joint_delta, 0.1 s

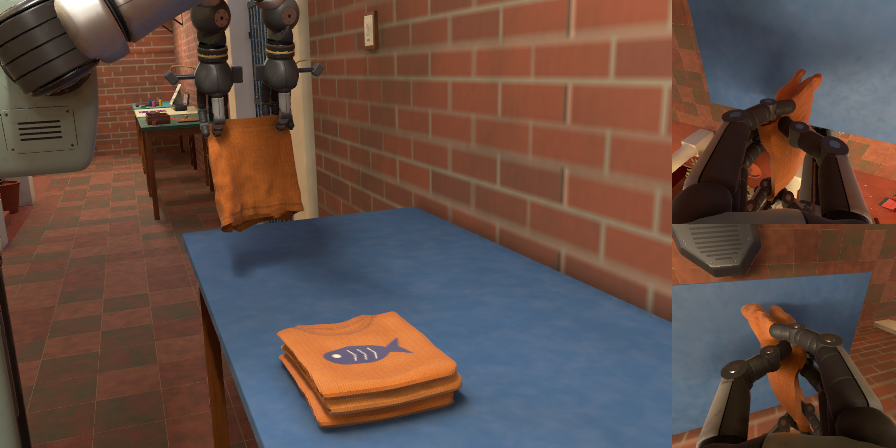R joints 116 -1 -89 105 -69 19 116, 370 171 319, 2 24 -97, 4 97 24, 3, tips 0 0 139, 23 -6 139, 0 20 149, -23 7 145. L joints 140 13 -133 106 -67 36 -105, 508 168 322, 1 24 -97, -4 -97 -25, 3, tips 0 1 139, 23 3 140, 0 -19 148, -23 -9 145. Torso joints 768. Base. Camera 98 -1194 445, 35 91 -24, 93 -37 -4

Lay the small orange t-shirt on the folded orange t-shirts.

R499500500502501499502497t500517488i500500500m500473489r500486493 L500499499498500498499497t500482487i500501500m500523491r500514493 B500452500
